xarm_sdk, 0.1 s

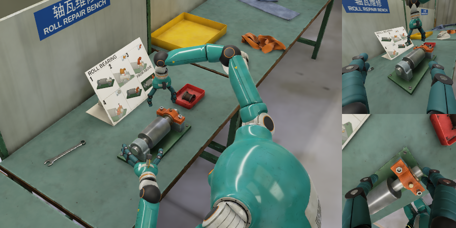R 521 -402 147, 0 -1 -100, -77 -64 0, 97, tips 0 -56 148, 12 59 149, -12 58 149. L 458 -25 195, 50 -87 -7, -85 -47 -23, 126, tips 0 75 145, 12 -74 147, -12 -74 147. Base. Camera 20 917 1258, 25 -72 -65, -94 -34 2
right.set_servo_cartesian([521.2, -402.2, 146.6, 179.8, -0.3, -50.2])
right.set_gripper_position(654)
right.move_thumb(0.0, -55.6, 147.6)
right.move_index(11.5, 58.6, 148.9)
right.move_middle(-11.5, 58.3, 148.8)
left.set_servo_cartesian([458.1, -24.6, 194.6, -106.6, -75.9, -134.0])
left.set_gripper_position(850)
left.move_thumb(0.0, 75.1, 145.4)
left.move_index(11.5, -74.1, 146.5)
left.move_middle(-11.5, -74.1, 146.5)
base.move(0.0, 0.0, 0.0)

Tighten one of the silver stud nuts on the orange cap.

right.set_gripper_position(849)
right.move_thumb(0.0, -74.6, 145.6)
right.move_index(11.5, 73.3, 146.8)
right.move_middle(-11.5, 74.3, 146.8)
base.move(0.1, 0.1, 0.0)
